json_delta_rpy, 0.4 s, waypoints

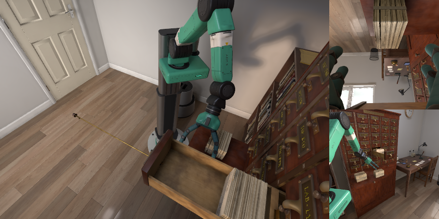R 629 -109 1057, 46 -45 -77, 71 71 0, 124, tips 18 -70 146, 18 70 147, -18 70 146, -18 -70 147. Camera 913 -352 1637, -66 21 -73, 27 96 3

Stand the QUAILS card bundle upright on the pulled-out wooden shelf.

{"arm": {"position": {"x": -44.9, "y": 12.5, "z": 33.3}, "rotation": {"roll": 0.0, "pitch": 0.4, "yaw": -0.3}, "thumb": {"thumb_x": 0.2, "thumb_y": -0.5, "thumb_z": 0.0}, "index": {"index_x": 0.0, "index_y": 0.5, "index_z": -0.1}, "middle": {"middle_x": 0.0, "middle_y": 0.1, "middle_z": -0.1}, "ring": {"ring_x": 0.0, "ring_y": -0.1, "ring_z": 0.0}}}
